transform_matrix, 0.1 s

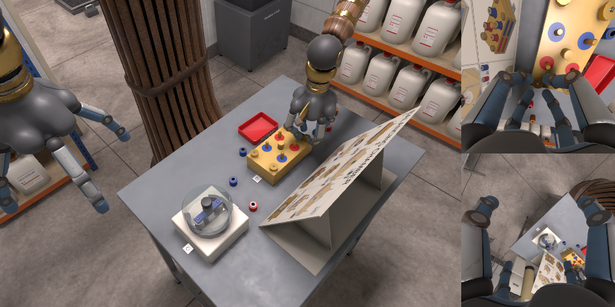R 412 -628 372, 0 0 -100, 10 99 0, 195, tips 0 -110 179, 109 0 179, 0 109 179, -109 0 179. L 597 -54 94, 0 0 -100, -59 -81 0, 32, tips 0 26 178, 26 0 178, 0 -26 179, -26 0 179. Base. Camera 868 -687 816, -43 46 -78, 76 65 -5
right matrix: -0.995 0.102 -0.001 0.412 0.102 0.995 0.000 -0.628 0.001 0.000 -1.000 0.372; gripper: 0.195; thumb: 0.000 -0.110 0.179; index: 0.109 0.000 0.179; middle: 0.000 0.109 0.179; ring: -0.109 0.000 0.179
left matrix: 0.806 -0.591 0.001 0.597 -0.591 -0.806 -0.002 -0.054 0.002 0.001 -1.000 0.094; gripper: 0.032; thumb: 0.000 0.026 0.178; index: 0.026 0.000 0.178; middle: 0.000 -0.026 0.179; ring: -0.026 0.000 0.179
base: 0.000 0.000 0.000

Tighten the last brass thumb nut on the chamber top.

left matrix: 0.804 -0.595 0.001 0.598 -0.595 -0.804 -0.002 -0.055 0.002 0.001 -1.000 0.086; gripper: 0.033; index: 0.026 0.001 0.178
